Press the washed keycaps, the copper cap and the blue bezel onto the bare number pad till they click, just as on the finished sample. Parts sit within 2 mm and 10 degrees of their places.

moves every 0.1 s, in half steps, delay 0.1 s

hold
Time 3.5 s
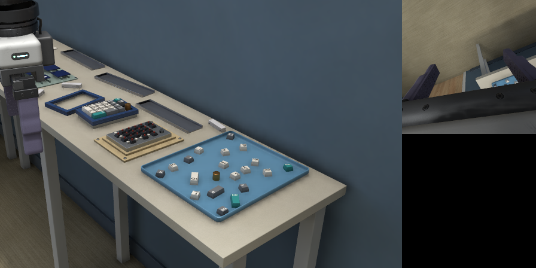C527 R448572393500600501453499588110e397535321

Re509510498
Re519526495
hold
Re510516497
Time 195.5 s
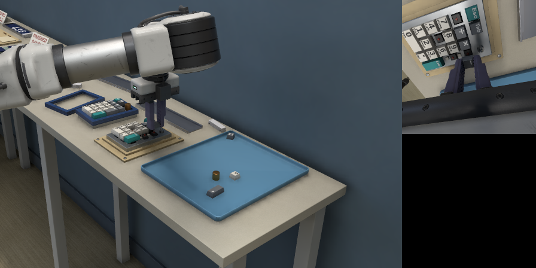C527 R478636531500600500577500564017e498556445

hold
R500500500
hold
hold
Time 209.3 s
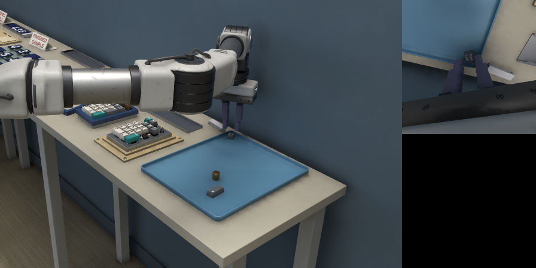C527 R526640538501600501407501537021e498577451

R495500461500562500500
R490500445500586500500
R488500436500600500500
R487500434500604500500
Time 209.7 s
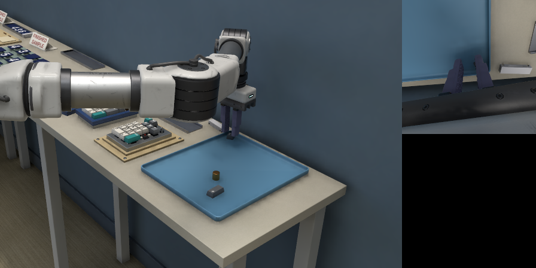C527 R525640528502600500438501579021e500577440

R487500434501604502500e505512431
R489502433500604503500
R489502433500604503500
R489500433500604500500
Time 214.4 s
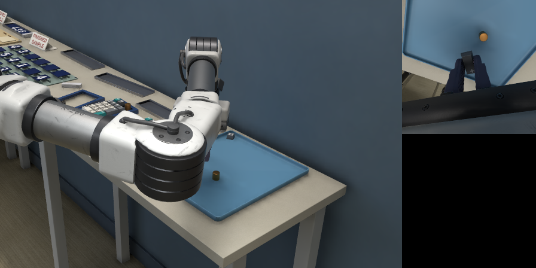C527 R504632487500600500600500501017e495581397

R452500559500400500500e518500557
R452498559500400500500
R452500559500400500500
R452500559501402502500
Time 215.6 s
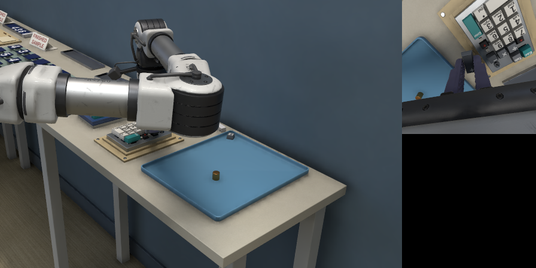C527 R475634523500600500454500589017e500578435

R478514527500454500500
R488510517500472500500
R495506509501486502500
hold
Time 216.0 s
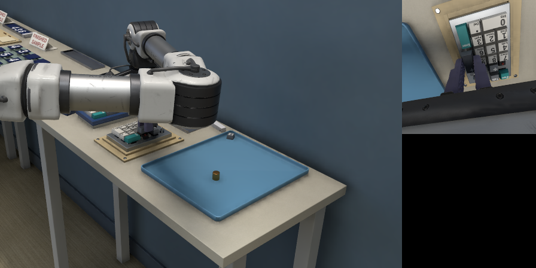C527 R472636527500600500434500575017e500578440

hold
hold
R500502500500500497500
R503504500e498510504
R503506500499502498500e500508500
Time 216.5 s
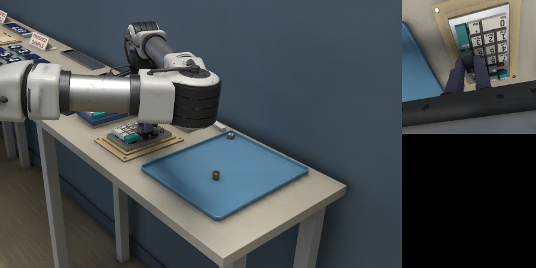C527 R472636527500600500434500575017e500579440

R501508502
hold
hold
hold
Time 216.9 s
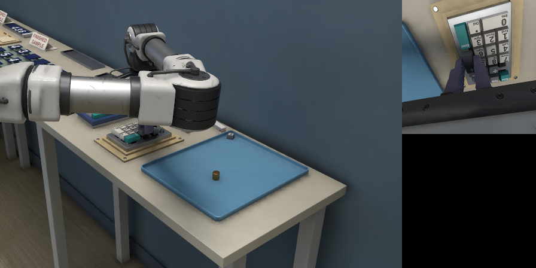C527 R472638527501600500435500576017e500579441

R500500500500500500510
R500500500500500500504
hold
hold
hold
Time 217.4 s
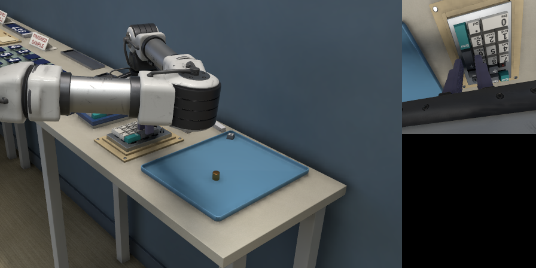C527 R472638527501600500435500576021e500579441

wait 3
R502498499
R502496496
R509496488
R513498480
R512502483
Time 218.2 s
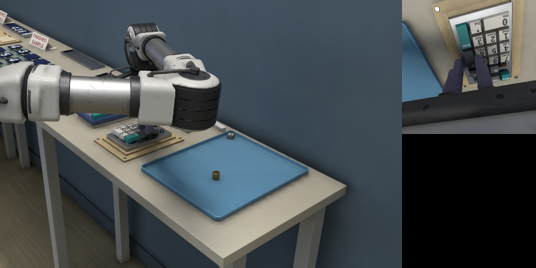C527 R473637526501600500435500576021e500579438

R505508491
R502516499
R500520500
R500520500
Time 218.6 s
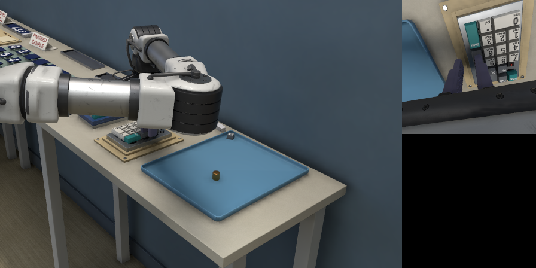C527 R474638524501600500435500576020e500579437

hold
hold
R500498500
R503478500499498498500
R518466504499494498500
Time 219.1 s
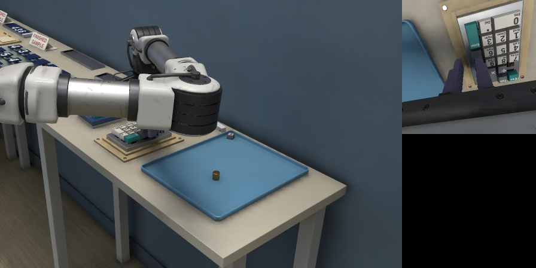C527 R474638524500600500435500576021e500579437

R539466511500488500500
R578482523500478500500
R611494533500470500500
R632500537500464500500e497500520
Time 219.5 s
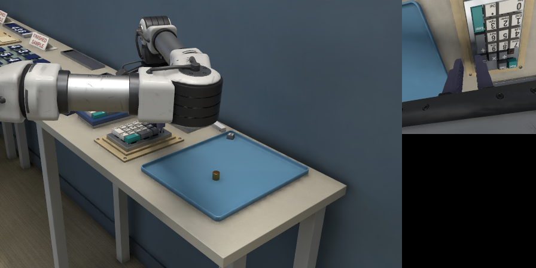C527 R485632527500600500427500568021e500575438

R633502539500462500500
R630514539500462500500
R626526537500464497500
R604534531500470497500
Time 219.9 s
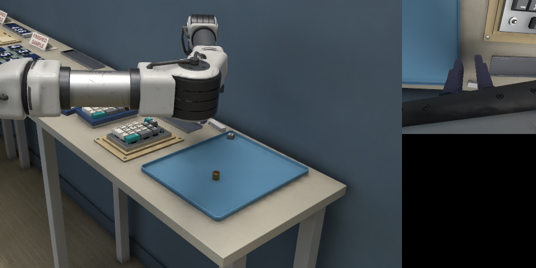C527 R511634534499600500412499547021e499575445

R578534523502478499500
R547526515502486499500
R523514507e498490514
R508506504e500482507
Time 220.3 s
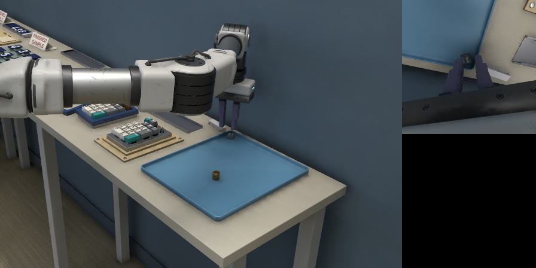C527 R525640538499600500406499534021e498576451

hold
hold
hold
R503500498
hold
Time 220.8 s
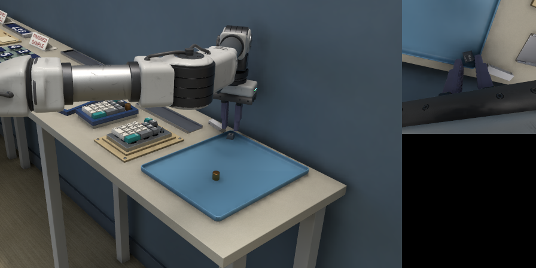C527 R526640538500600500406500534021e498575452

Re500506497
hold
hold
hold
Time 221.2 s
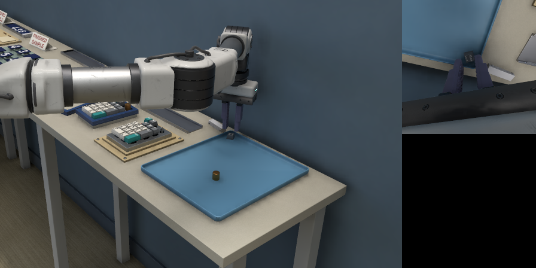C527 R526640538500600501406500534021e498575451

hold
R502502499
hold
hold
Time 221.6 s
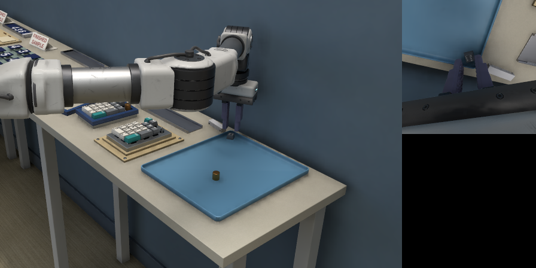C527 R526640538500600500406500534021e498576451

hold
R502502499e501482504
Re501478504
hold
hold
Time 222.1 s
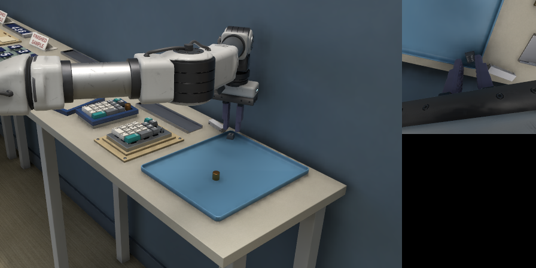C527 R527640538500600500406500534021e498573451

hold
R502500499e500512497
R502500499500502500500e500516500
hold
hold
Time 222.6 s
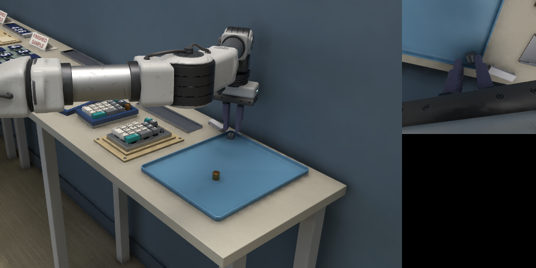C527 R527640537500600500406500535021e498575451

hold
hold
R502500499e501490502
Re501488502
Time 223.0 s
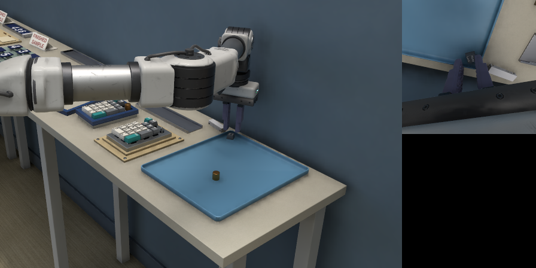C527 R527640537500600500406500535021e498574451

hold
R500500500
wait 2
Re500510500
R502502499
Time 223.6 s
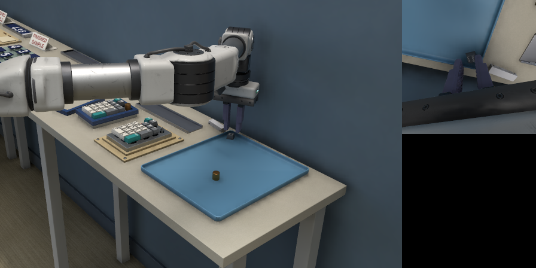C527 R527640537500600500406500535021e498574451

hold
hold
hold
R502500499500526500500
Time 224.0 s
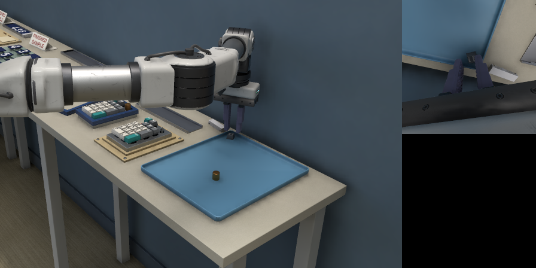C527 R527641537500600500406500535021e498575451

R506502495500552500500
R508506491500566500500
R508510491500562500500
R505514494500542500500
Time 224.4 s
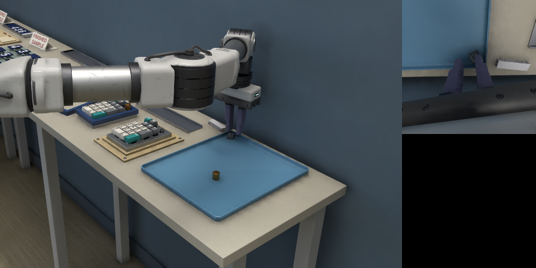C527 R529642536500600500427500568021e498575450

R503514498
R500510500
R500506500
R498502494
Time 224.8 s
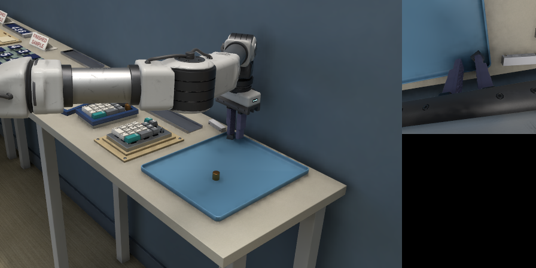C527 R529644535500600500432500574021e498576450

R495502486
R490502477
R486502473
R486502468
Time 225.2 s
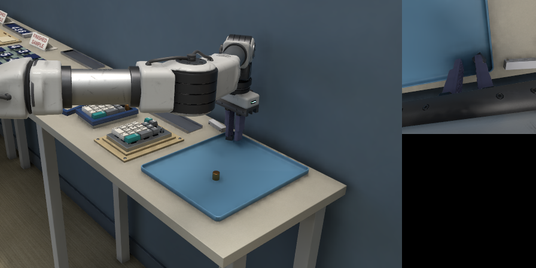C527 R527644532501600500432500574021e499576445

R485502471
R488502474
R489502479
R492502483
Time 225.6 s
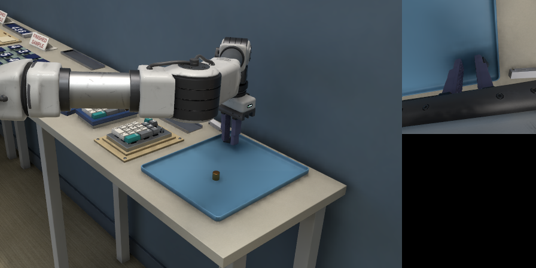C527 R525644527501600501432500574021e500576439

R495500491
R498492497
R500484500498502501500
R500482500500510500500
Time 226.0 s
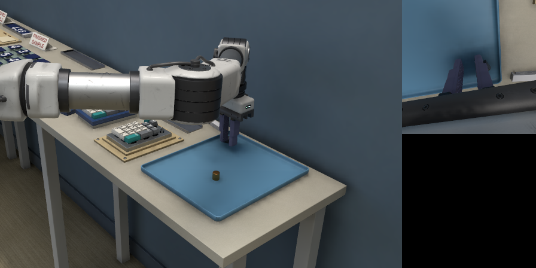C527 R524642525500600500432500574021e500575438

R498486501500524500500
R496492505500546500500
R495496509500566500500e499508508
R495498509500578500500e499508508
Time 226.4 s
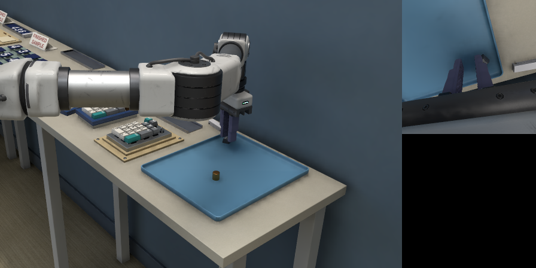C527 R524640526500600500456500590021e500574438

R495498509500580500500
R495498509500580500500
R493498508500576500500
R495500506500562500500
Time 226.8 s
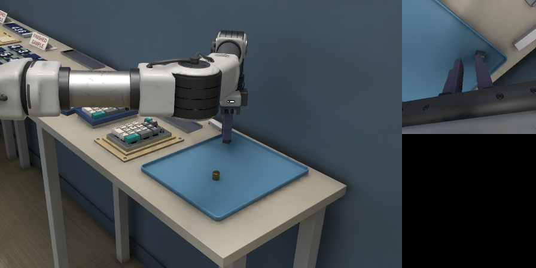C527 R522640528501600500509500600021e500574440

R496500505500546500500
R498500504500530500500
R498500501500516500500
R500500500500506500500
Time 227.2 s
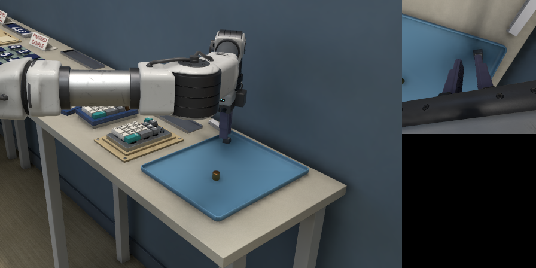C527 R522640529500600500533500594021e500574441

hold
R500500500
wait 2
R504500512501504502500
R509500521501506502500
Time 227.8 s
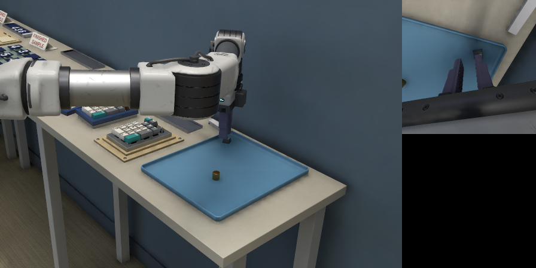C527 R522640529500600500534500594021e500575441

R510500523501506502500
R507500515500504500500
hold
hold
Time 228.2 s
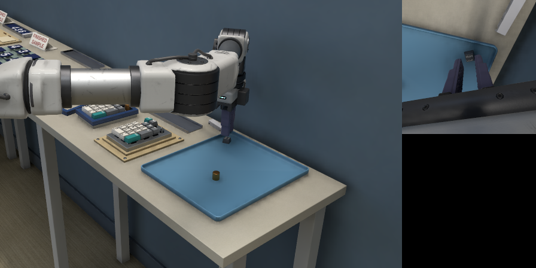C527 R523640533499600500537500593021e499575445

hold
hold
R502514499502504499500
R503526500
R502532499500504500500
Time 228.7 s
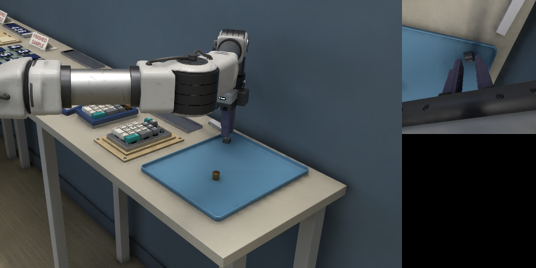C527 R524642532500600501539499592021e499576445

R501526502
R500518500
hold
R500502500
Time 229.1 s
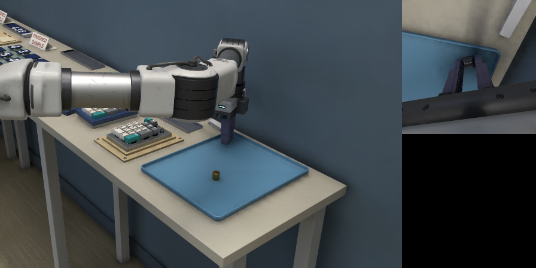C527 R524646533500600500539500592021e499578445

hold
hold
R500500500500500500493
hold
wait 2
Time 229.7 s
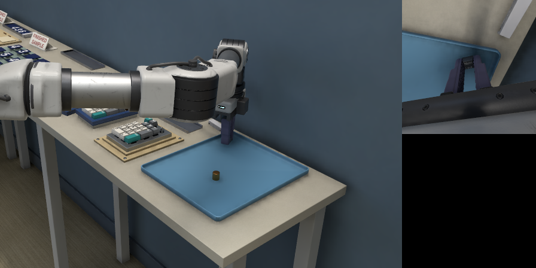C527 R524646533500600500539500592017e499578445

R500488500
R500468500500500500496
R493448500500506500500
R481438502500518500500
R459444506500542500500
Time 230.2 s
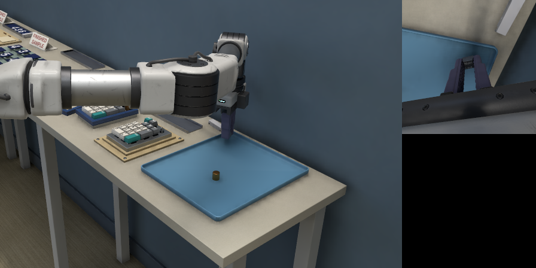C527 R523639533500600501542499591017e500573445

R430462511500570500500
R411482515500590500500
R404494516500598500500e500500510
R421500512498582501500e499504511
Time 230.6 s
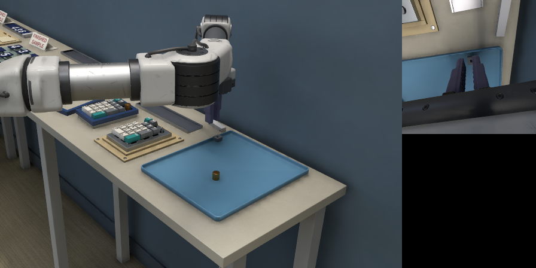C527 R509632535501600501580499560013e500570445

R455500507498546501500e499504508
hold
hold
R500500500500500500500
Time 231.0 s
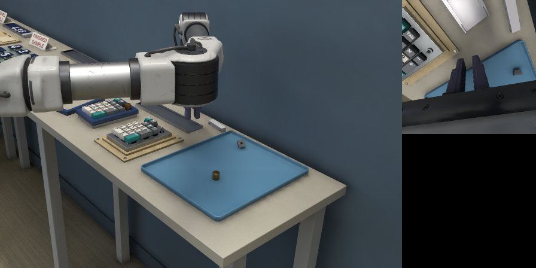C527 R501632536501600500594499535013e499571446

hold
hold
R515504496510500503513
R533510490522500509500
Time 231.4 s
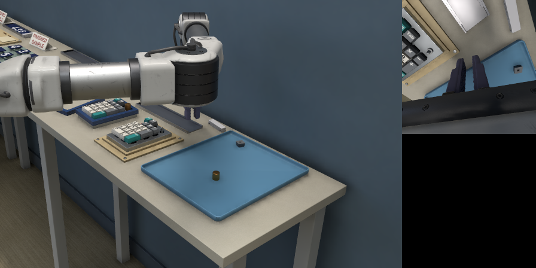C527 R501632537501600500594499535013e500571445

R564518478543500517500
R589522472561500524500
R607524466572500528500
R606520467571500526500
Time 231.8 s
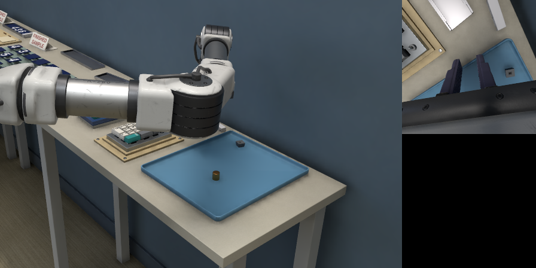C527 R515636532489594531594500534026e499587422

R588516473559500521500
R565512480543500517500
R540506487529500511500
R521504491515500506500
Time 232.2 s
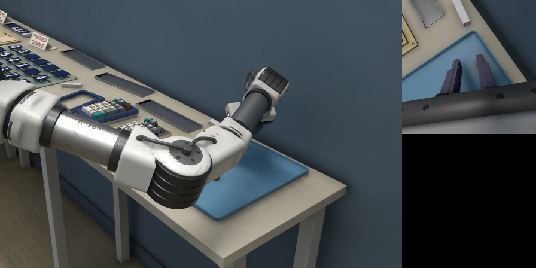C527 R531639527476574563594500535026e494602414

R508502497506500501500
hold
hold
hold
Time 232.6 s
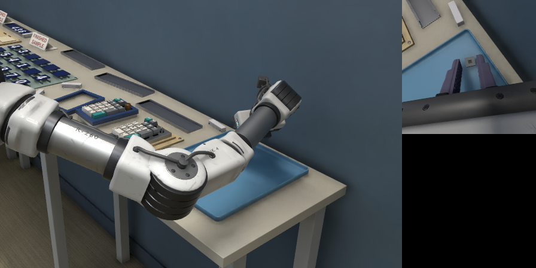C527 R532640526476571566594500535026e494603413

R498510504500498500500
R497520510500496500500
R497524512
R496520511500498500500
R496514508
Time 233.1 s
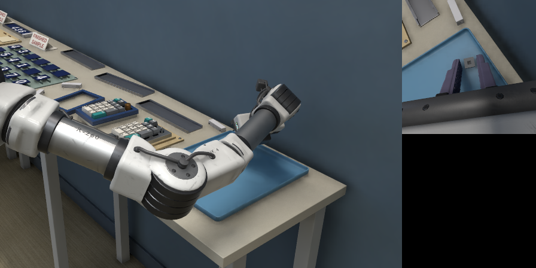C527 R532643528474571566593500536026e493605416

R498510504
hold
hold
hold
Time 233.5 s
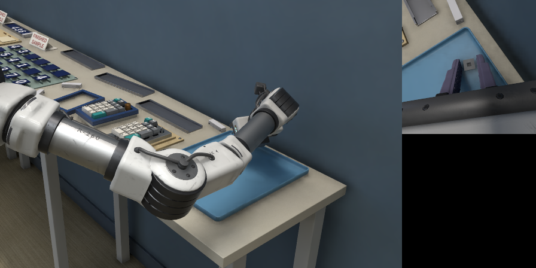C527 R531645528474571566593500537026e493605416

R500500500500500500487
hold
hold
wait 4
R500494500500500500495
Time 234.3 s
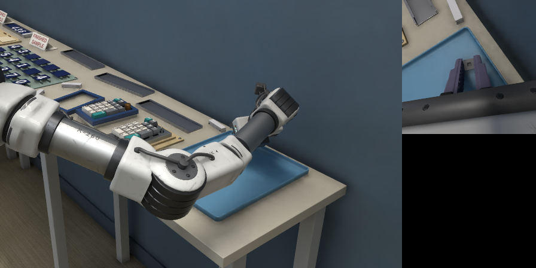C527 R531645528474571566593500537017e493605416

R500486500498498501500
R499484496489496496500
R497488492477494490500
R491496485454488480500
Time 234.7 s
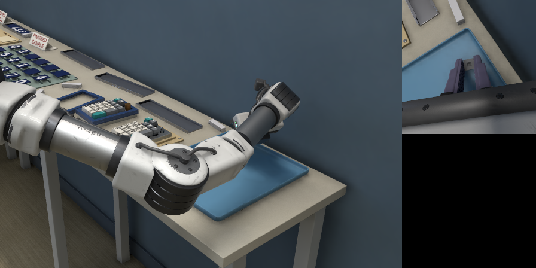C527 R531642528475576560592500539017e495601417

R487502480434482470500
R488504474422480461500
R488502471422480457500
R490502470423480453500
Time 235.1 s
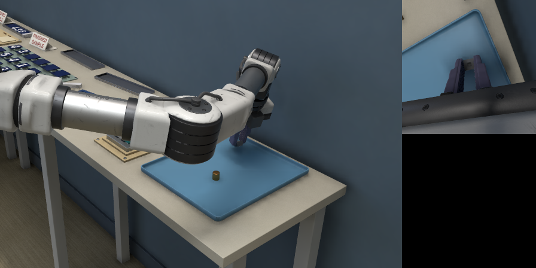C527 R529643523491599515587500550017e500581430

R488502471425480452500e499432597
R489502473429480451500
R488500474432480451500
R491500479446484459500
